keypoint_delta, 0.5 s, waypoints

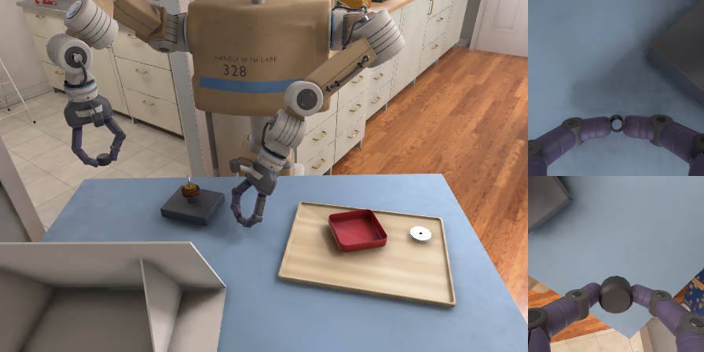R -381 458 768, 0 100 0, -84 0 -55, 22, tips 0 -20 145, 0 19 146. L -87 592 694, -50 83 -25, -46 0 89, 7, tips 0 13 130, 0 -11 131. Base. Camera 609, -3 56 83, 100 5 0

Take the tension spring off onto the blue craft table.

R499500500488499492512499508t500514494i500477490 L501513501503500491496499504t500495497i500511494 B500500500
